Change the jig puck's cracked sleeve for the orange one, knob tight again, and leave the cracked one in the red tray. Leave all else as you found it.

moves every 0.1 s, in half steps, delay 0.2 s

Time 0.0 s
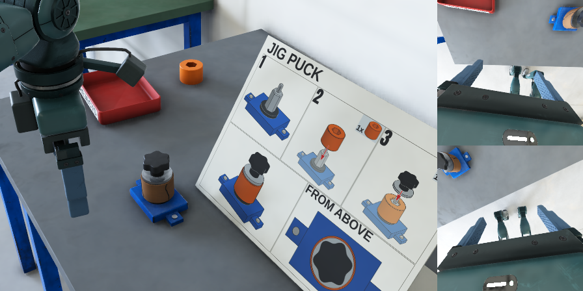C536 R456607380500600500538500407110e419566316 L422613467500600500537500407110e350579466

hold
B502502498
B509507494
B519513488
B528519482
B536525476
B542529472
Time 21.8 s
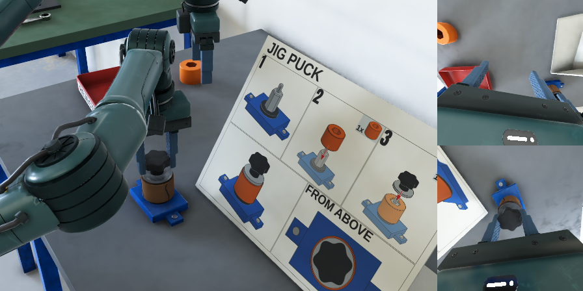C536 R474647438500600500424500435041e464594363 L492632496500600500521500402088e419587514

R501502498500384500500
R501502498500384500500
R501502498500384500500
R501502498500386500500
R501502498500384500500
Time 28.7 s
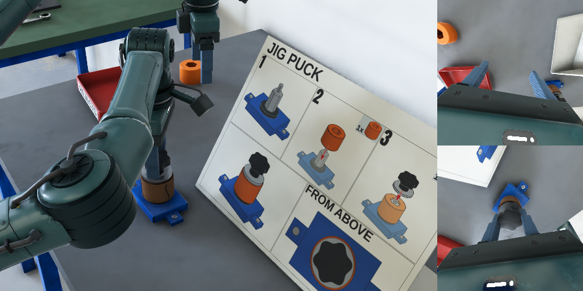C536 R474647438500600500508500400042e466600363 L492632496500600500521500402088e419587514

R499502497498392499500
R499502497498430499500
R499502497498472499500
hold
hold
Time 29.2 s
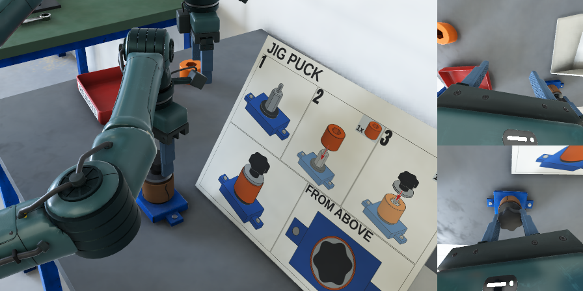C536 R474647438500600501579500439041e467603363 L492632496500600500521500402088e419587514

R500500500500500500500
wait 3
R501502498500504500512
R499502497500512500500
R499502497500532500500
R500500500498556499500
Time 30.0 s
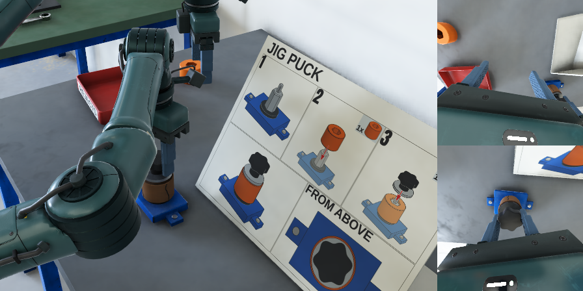C536 R474647438500600501579500438051e467603363 L492632496500600500521500402088e419587514

R500500500500582500500
R500500500500602500500
R500500500500614500500
R500500500500616500500
R500500500500616500500
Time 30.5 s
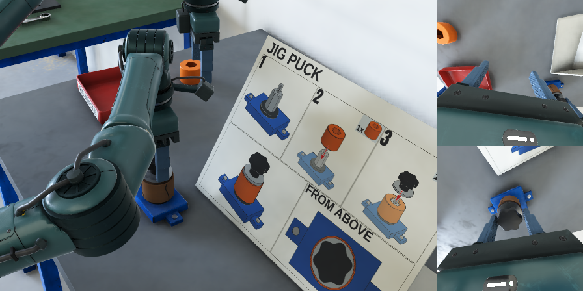C536 R474647437500600500523500403053e466601363 L492632496500600500521500402088e419587514

R500500500500616500500
R500500500500616500500e494480500
R500498500500614500500
R500498500500614500500
R500500500500616500500
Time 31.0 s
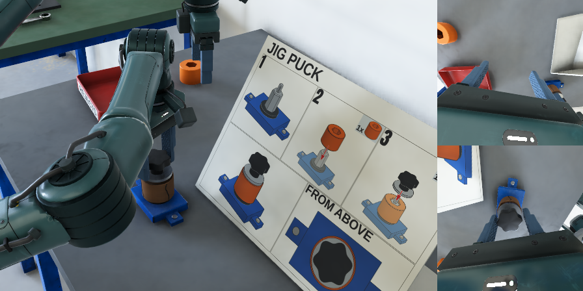C536 R474647438500600499427499432053e465597363 L492632496500600500521500402088e419587514

R500500500501616498500
R500500500501616498500
R500500500500616500500e489476500
R499500502500614500500
R499498502500614500500
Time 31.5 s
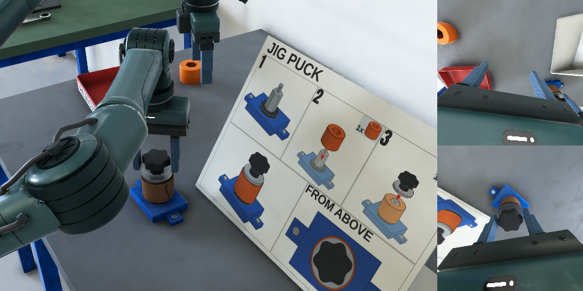C536 R474647437500600500404500529053e463592363 L492632496500600500521500402088e419587514

R500500500500616500500
R502500501500616500500
R500500500500614500500
R500500500500614500500
R500500500500616500500e482470504
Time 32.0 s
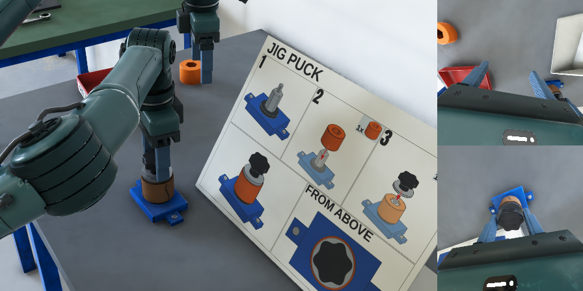C536 R474647438499600500477500597053e460586364 L492632496500600500521500402088e419587514

R500498500500616500500
R500498500500616500500
R500500500500614500500
R500500500500606500460
R500500500500566500460
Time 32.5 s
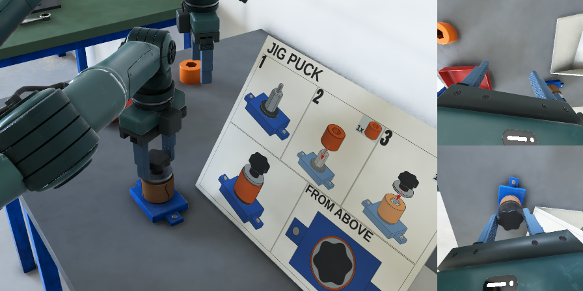C536 R474647438500600500573500569053e455579366 L492632496500600500521500402088e419587514

R500500500500518500460
R500500500500474500460
R500500500500444500490
R498498499500416500490
R498498499500396500490
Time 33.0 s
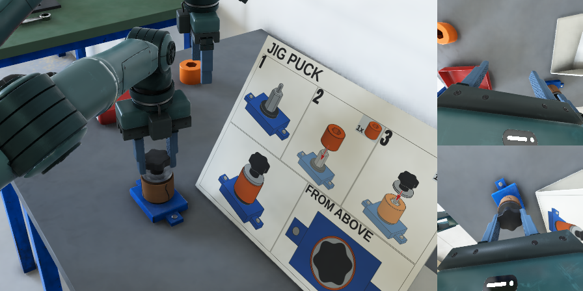C536 R474647438500600500588500548041e455579366 L492632496500600500521500402088e419587514

R498498499500386500500
R498498499500384500500
R498498499500384500500
R498498499500384500500
R499498497500384500500
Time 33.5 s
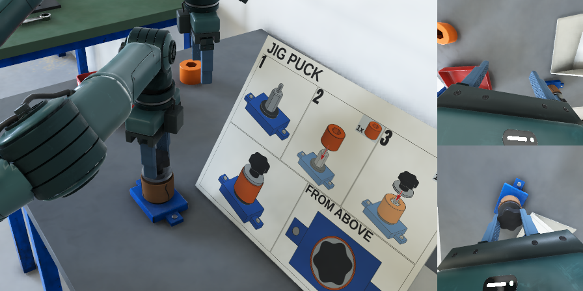C536 R474647438500600500512500599041e460586364 L492632496500600500521500402088e419587514

R499496497500384500500e510518497
R499496497500384500500
R499496497500384500500
R499496497500384500500
R499496497500384500500
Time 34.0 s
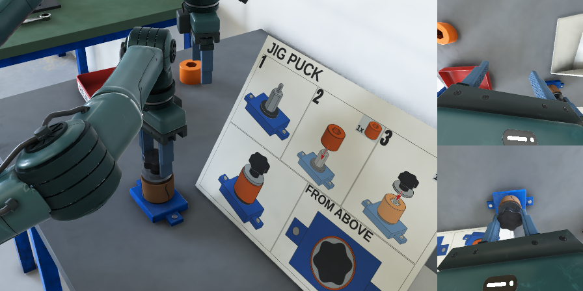C536 R474647438499600500420500560041e463591363 L492632497500600500521500402088e419587514

R499496497500384500500
R499494496500384500500
R499494496500384500500
R499494496500384500500
R501494496500384500500e503508499
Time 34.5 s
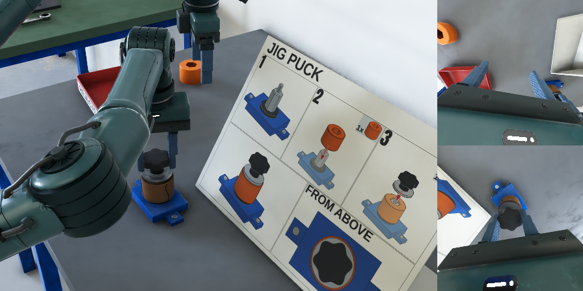C536 R474647438500600500408500461041e465597363 L492632497500600500521500402088e419587514

R501494496500384500500
R501494496500384500500
R501492498500384500500
R501492498500384500500
R501492498500384500500
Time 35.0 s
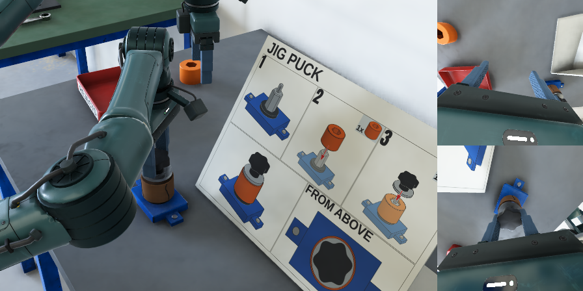C536 R474646438500600500488500401041e466600363 L492632496500600500521500402088e419588514

R501492498500384500500
R501492498500392500500
R501492498500432500500
R500500500500474500500
hold
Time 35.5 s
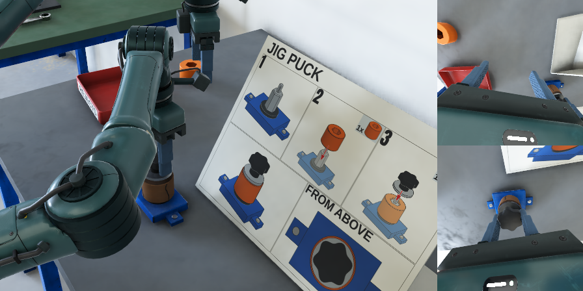C536 R474645438500600501576500436041e467603363 L492632496500600500521500402088e419587514

hold
R501476498
R503454491498502499500 L499500497
R518450462500510500500 L494502483
R535464432500518500500 L490504464
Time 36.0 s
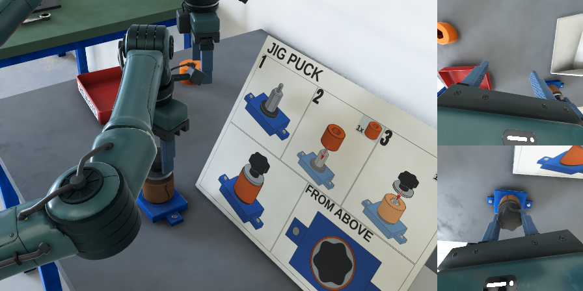C536 R474642437501600500579500439041e466601363 L492632496500600500521500402088e419588514

R548478409500524500500 L483508434
R551486401499526502500e507490415 L475512412500500500497
R551490400499526502500e498478412 L470514400
R551490401500526500500e492478416 L470514395
R551490401500526500500 L471516394
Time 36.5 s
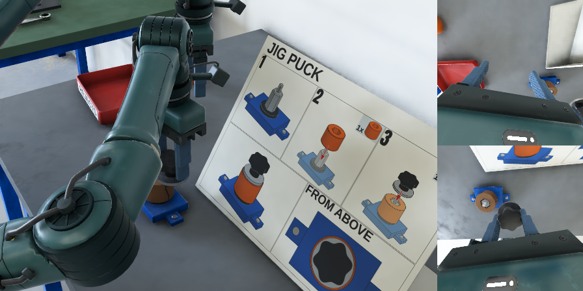C536 R485635417500600500567500426041e468597344 L487634481500600500522500402085e419585512

R553490402500526500500 L468514395e518480468
R549490405498524499500 L468516395e520476463
R543490416498522499500 L469514397
R530492441500516500500 L473514405
R519496464500510500500 L478512415
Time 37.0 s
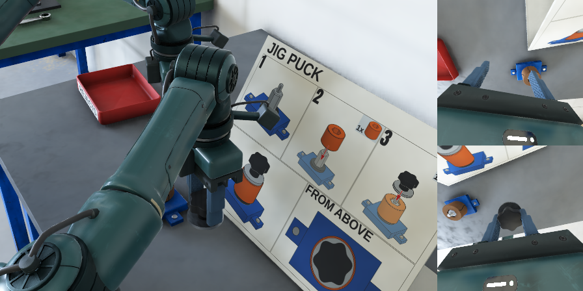C536 R499632390501600500547500411041e465597326 L478639451500600501522501402085e425580504

R508498484 L483508441
L489504466
R499500502 L494502487
L499502496
hold
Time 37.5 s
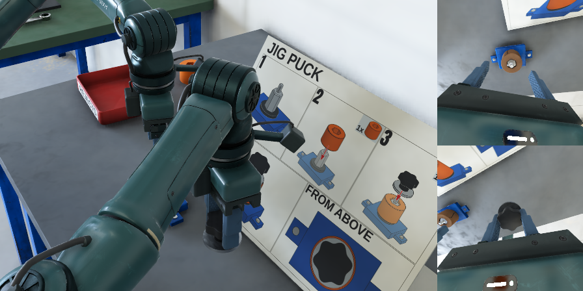C536 R502632385500600500543500409041e465598323 L474641438499600500522500402085e429579497

hold
L497518501501500498494e499500502
L497538501499500497489e503506503
L498550499e508512503
L498554499
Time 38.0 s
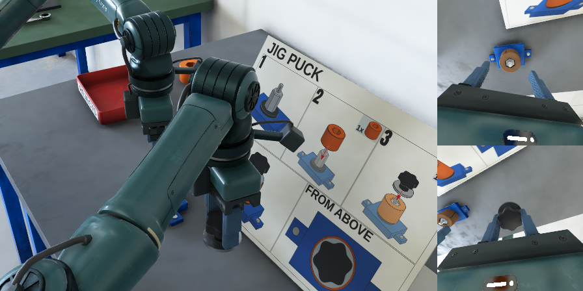C536 R502632386501600500543500410041e465598323 L474643437500600500522500402075e429579497

L498550499
L498540499
L500522500
L500508500500500500497
hold
